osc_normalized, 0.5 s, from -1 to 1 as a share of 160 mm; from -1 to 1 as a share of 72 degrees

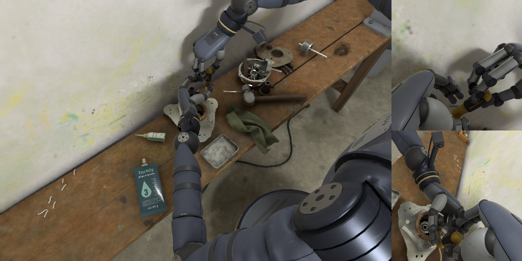R 556 12 193, 7 -1 -100, 23 97 1, 14, tips 15 31 124, 24 60 126, 6 59 125, -10 43 56, -22 42 51. L 561 20 148, 11 -99 -7, -99 -11 -7, 30, tips 15 -24 125, 24 -69 125, 6 -69 125, -10 -40 66, -21 -39 60. Base. Camera 137 405 783, 41 -33 -85, -66 -75 -3

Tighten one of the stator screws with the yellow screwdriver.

[-0.018, 0.004, -0.005, 0.040, -0.001, -0.570, 0.99, 0.000, 0.000, 0.000, 0.000, -0.011, -0.002, 0.000, 0.000, 0.000, 0.000, 0.000, 0.000, 0.000, 0.000, 0.000, 0.000, 0.000, 0.000, 0.000, 0.000, 0.000, 0.39, 0.000, 0.000, 0.000, 0.000, 0.000, 0.000, 0.000, 0.000, 0.000, 0.000, 0.000, 0.000, 0.000, 0.000, 0.000, 0.000, 0.000, 0.000]
